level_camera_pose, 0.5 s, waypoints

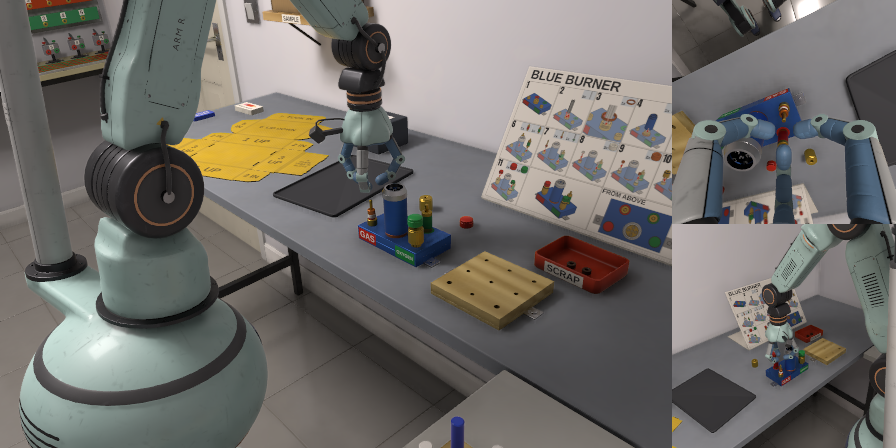R 23 435 968, 0 100 0, 23 1 97, 23, tips 0 -20 133, 17 10 133, -17 10 133. Base. Camera 1404, -4 46 88, 100 9 0
R506609492500600500523501597023t500500500i500500500m500500500 B500500500

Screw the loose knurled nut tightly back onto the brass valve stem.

R506609492499600500523501597142t500438514i554531514m446532514
